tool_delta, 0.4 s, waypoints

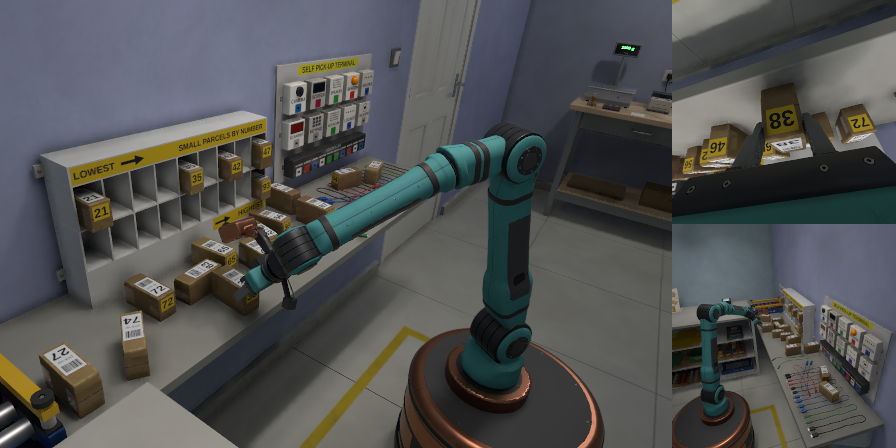R -150 667 920, -50 77 40, -62 0 -79, 50. Base. Camera 728, 4 46 89, 100 -9 0

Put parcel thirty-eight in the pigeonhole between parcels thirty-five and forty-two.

R481492474500500500496 B500500500
